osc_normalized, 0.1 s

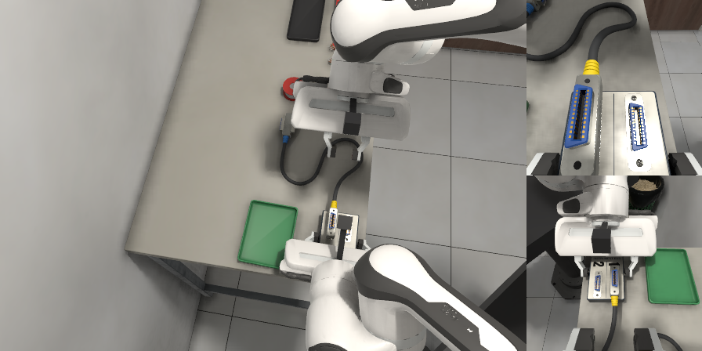R 539 -131 179, -51 58 -64, 75 66 0, 29. L 444 -48 27, 52 -59 -62, -75 -66 0, 80. Camera 337 159 852, 35 -20 -91, -62 -78 -7

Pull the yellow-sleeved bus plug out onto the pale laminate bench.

[0.000, 0.000, 0.000, 0.000, 0.000, 0.000, 0.27, 0.000, 0.000, 0.000, 0.000, 0.000, 0.000, 0.00]
